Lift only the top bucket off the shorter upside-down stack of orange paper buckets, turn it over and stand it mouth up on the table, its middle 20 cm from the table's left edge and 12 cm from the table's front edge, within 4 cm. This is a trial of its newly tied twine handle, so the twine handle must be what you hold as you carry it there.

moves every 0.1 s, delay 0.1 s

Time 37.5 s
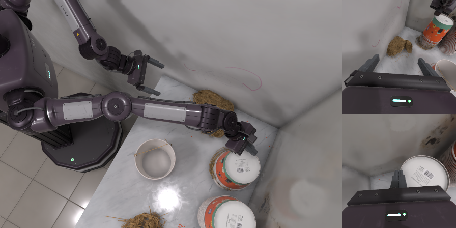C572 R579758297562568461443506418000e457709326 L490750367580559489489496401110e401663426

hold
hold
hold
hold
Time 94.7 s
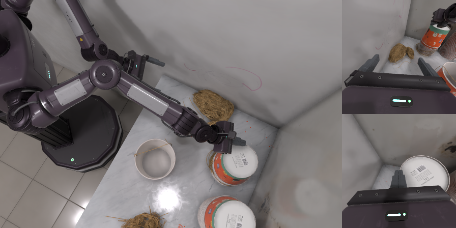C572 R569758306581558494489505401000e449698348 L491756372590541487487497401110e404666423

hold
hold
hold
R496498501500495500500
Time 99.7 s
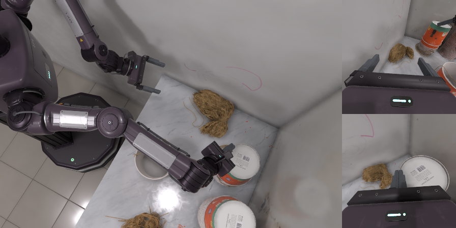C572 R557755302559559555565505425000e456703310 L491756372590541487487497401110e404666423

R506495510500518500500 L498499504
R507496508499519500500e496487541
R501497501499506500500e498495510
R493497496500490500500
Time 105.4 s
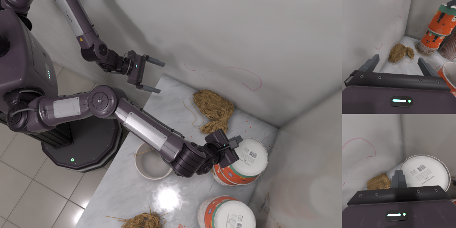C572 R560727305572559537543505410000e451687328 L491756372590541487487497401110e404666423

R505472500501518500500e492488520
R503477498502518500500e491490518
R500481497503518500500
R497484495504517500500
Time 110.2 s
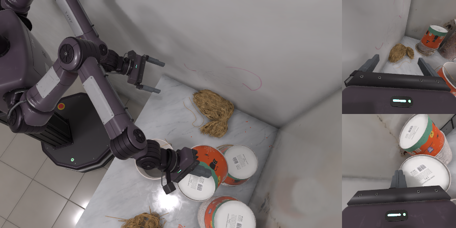C572 R531719274583552481446570454000e434673351 L491756372590541487487497401110e404666423

hold
hold
hold
hold
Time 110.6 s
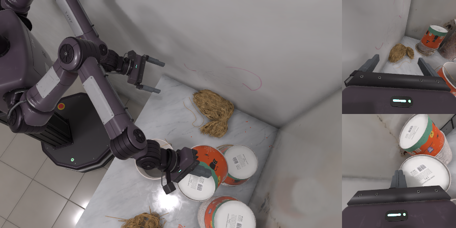C572 R531719274583552481446570454000e434673351 L491756372590541487487497401110e404666423

hold
hold
R495503495503501499500
R491509489507503497500e504495488
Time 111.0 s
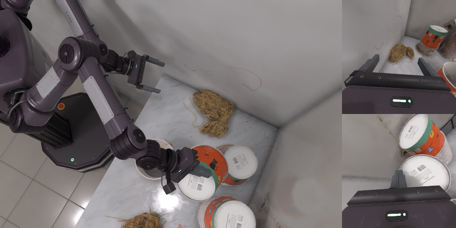C572 R530720273583552482446572456000e435672350 L491756372590541487487497401110e404666423

R488515484510504495500
R486518481512505494500
R484522479514505494500
R483525480514505493500
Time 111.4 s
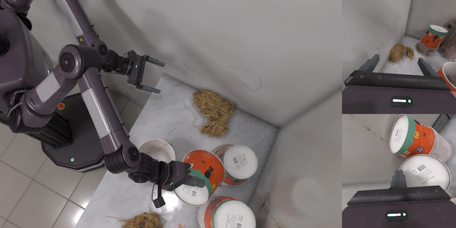C572 R524730263587547485450584477000e438670341 L491756372590541487487497401110e404666423

R483527481514505493500
R484528482514504493500
R486529483514503493500
R486531484514502494500
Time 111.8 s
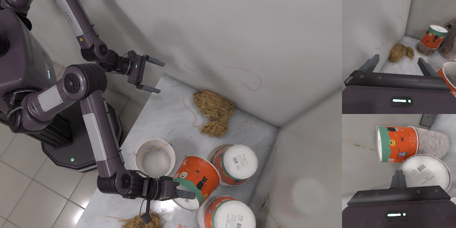C572 R518742256590542489458591497000e443671326 L491756372590541487487497401110e404666423

R487531485514502494500
R489532487514502493500
R490532488514502493500
R490533489514501494500
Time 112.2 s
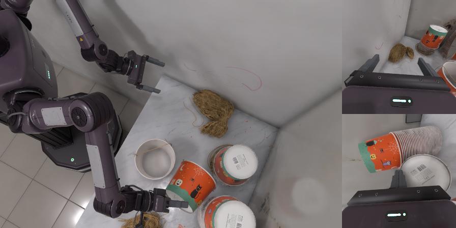C572 R514757249594534494467593518000e447678306 L491756372590541487487497401110e404666423

R491534491513501494500
R491534491512501494500
R491532492510500493500e490529450
R491530493508500493500e481526446
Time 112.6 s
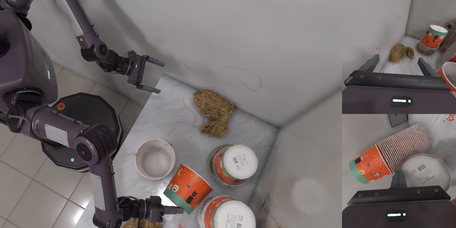C572 R511773245597526499476590536000e446691285 L491756372590541487487497401110e404666423

R492526495506500495500e481525456
R494521496504499497500e482520467
R495515498503499498500e485518475
R496509499502500498500e489514483
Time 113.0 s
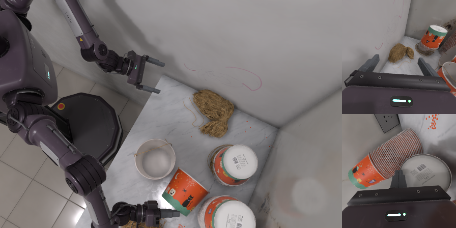C572 R508783242598519501482589543000e438700269 L491756372590541487487497401110e404666424

R497504500e494507491
hold
hold
hold
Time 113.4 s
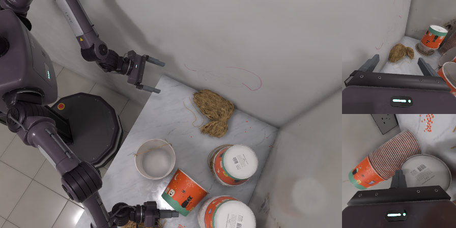C572 R508784242598519501482589543000e436701267 L491756372590541487487497401110e404666423

R501494502501499501500
R503488502501498503500
R506484503501498505500
R508483504503497506500
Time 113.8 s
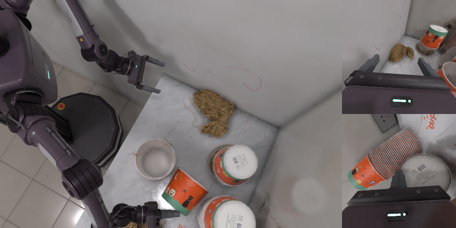C572 R510780243597523504477587544000e438696271 L491756372590541487487497401110e404666423

R511486506504496509500
R514491508505495512500
R515495510506495513500
R513499509507496514500
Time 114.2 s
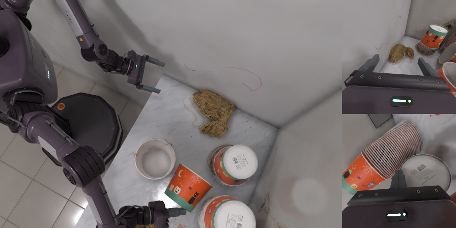C572 R516777246591539513460578548000e441689278 L491756372590541487487497401110e404666423

R508505505509497514500
R504511501510498512500
R503517499511499511500
R502520498511499510500
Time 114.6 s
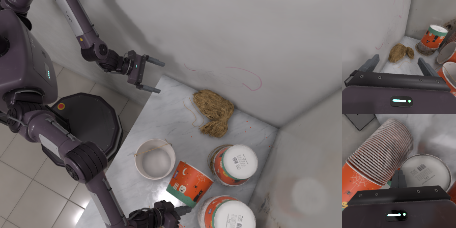C572 R520782247581553523444560557000e441691278 L491756372590541487487497401110e404666423

R500520497510498509500
R498519496509498508500
R497515494506499506500e499528488
R495510492504500503500e500525492
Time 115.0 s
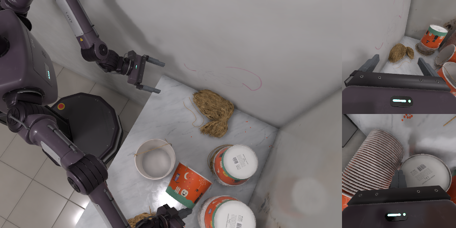C572 R520791244574559532436545563000e440702271 L491756372590541487487497401110e404666423

R495507494503500502500e498519493
R495505494502500502500
hold
hold
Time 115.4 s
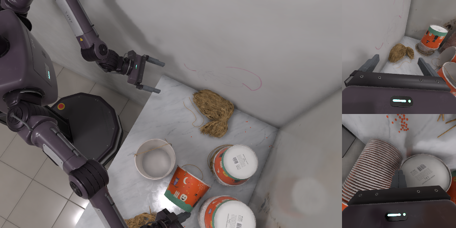C572 R519794242572560534435541564000e439707269 L491756372590541487487497401110e404666424

hold
hold
hold
hold
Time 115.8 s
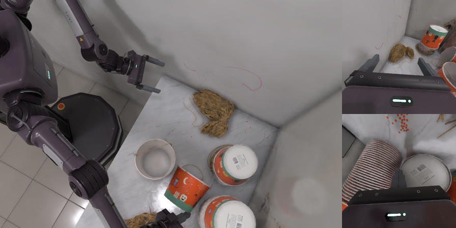C572 R519794242572560534435541564000e439707269 L491756372590541487487497401110e404666424

R499498502
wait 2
R498498501
hold
R498499501
R498501501
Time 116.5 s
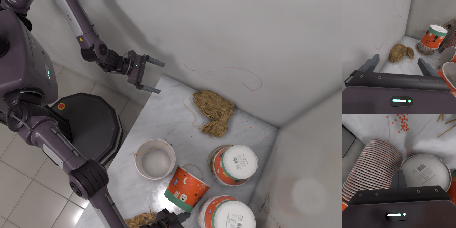C572 R519794242572560534435541564000e439707269 L491756372590541487487497401110e404666424

R498501501
R499500501
R499500501500500500516
hold
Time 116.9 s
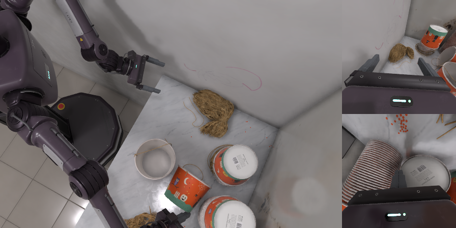C572 R519795242572560535435541564000e439708269 L491756372590541487487497401110e404666424

hold
hold
hold
hold
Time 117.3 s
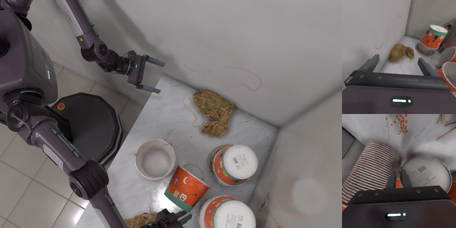C572 R519795242572560534435541564016e439708269 L491756372590541487487497401110e404666424

R497497500
R495497497
R494495494
R493491492
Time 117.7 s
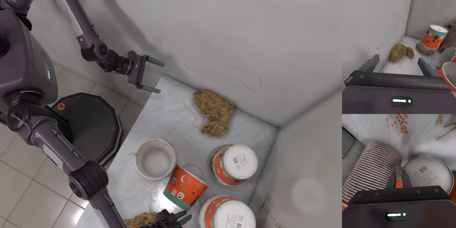C572 R518794240572560534435541564016e438708268 L491756372590541487487497401110e404666424

R493485494500500499504
R495478497
R497475499500500500506
R497475500
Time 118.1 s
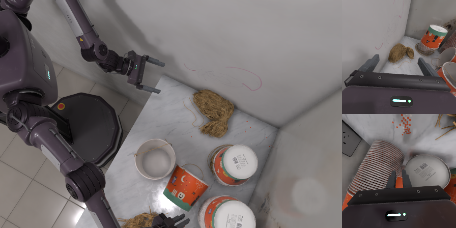C572 R516787238572560534435541564021e438702268 L491756372590541487487497401110e404666424

R498478500
R498482500
R498487500
hold
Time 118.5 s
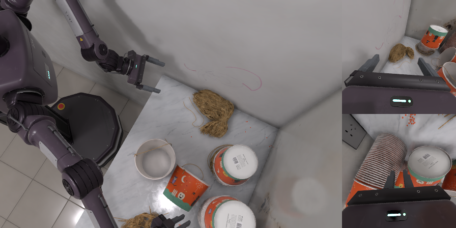C572 R516779237572560534435541564022e437697269 L491756372590541487487497401110e404666424

R499498501500499500503
R498499502
hold
hold
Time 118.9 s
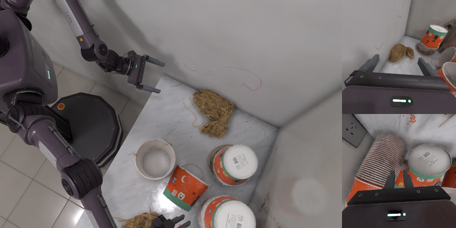C572 R516778237572560535435541564022e437698269 L491756372590541487487497401110e404666424

R499498501500500499503
hold
hold
R498499501 L498500501
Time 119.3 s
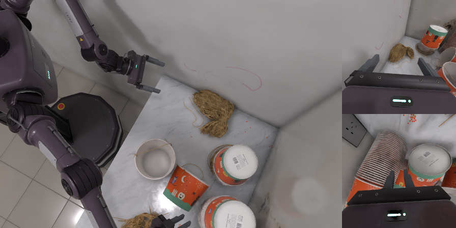C572 R516778237572560535435541564025e437698269 L491756372590541487487497401110e404666424

L492509505502500502500
L477528515507501507500
L458548526511502512500
L445557533514503515500
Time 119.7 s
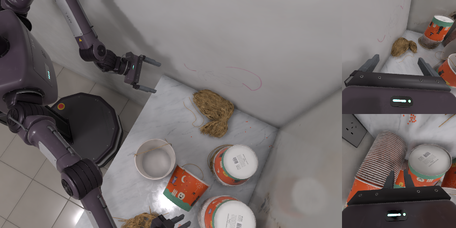C572 R516778237572560535435541564025e437698269 L481769378585551490485505401110e405667425

L445551532513504514500
L459534523509503511500e506507505
L479516511
L494504503501500502500
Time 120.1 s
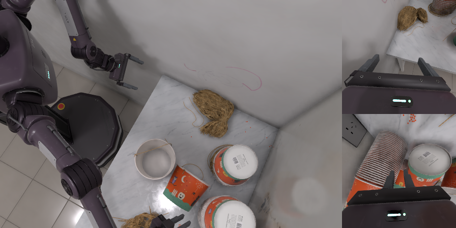C572 R516778237572560535435541564025e437698269 L463784388576565495479516403110e407670427

hold
hold
hold
hold
hold
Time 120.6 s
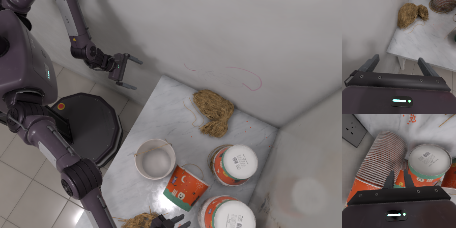C572 R516778237572560535435541564025e437698269 L464784388575566495479516403110e407670427

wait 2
L498499500
L496496499499500502500e496496500
L491491497496500505500e488487501
L487486495494499507500e482480502
L486486494495499508500e483482502
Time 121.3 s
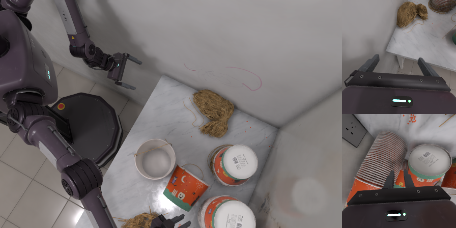C572 R516778237572560535435541564025e437698269 L460781387571570492479510403110e402664427

L490491496497500505500e490489502
hold
hold
hold
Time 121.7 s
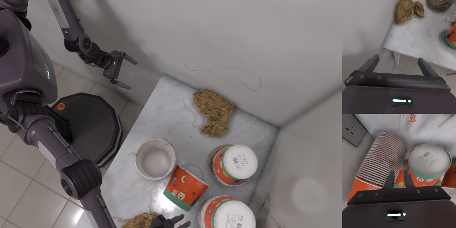C572 R516778237572560535435541564025e437698269 L458779386567573490479506402110e399661428

hold
R498492507497502502500 L498499500500500500500
R498485513493503505500
R499479518490503507500
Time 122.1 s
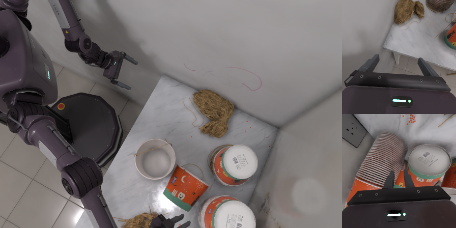C572 R515775240571564530435542563025e440691276 L458779385567573490479506402110e399661428

R499477520488504508500
R499476522487504509500
R498477523486504510500
R497479523485505511500
